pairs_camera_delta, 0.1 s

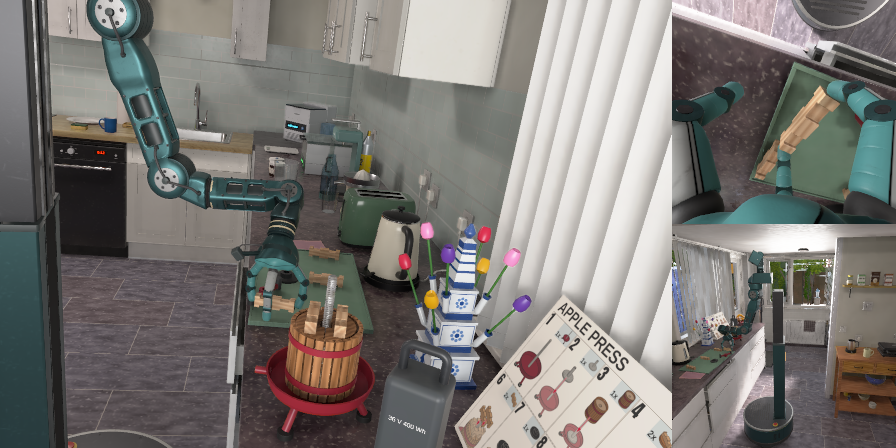R -141 179 1202, -13 96 24, 9 -23 97, 103, tips 0 -58 153, 53 30 152, -52 30 152. Base. Camera 1452, 12 -95 -30

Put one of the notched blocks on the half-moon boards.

position x=+1 y=-8 z=-3 rotation rx=+0.0 ry=+0.0 rz=+0.1 grip=-15 thumb thumb_x=+0 thumb_y=+0 thumb_z=+0 index index_x=-5 index_y=-3 index_z=+1 middle middle_x=+6 middle_y=-4 middle_z=+1 | base forward=+0 left=+0 turn_left=+0.0
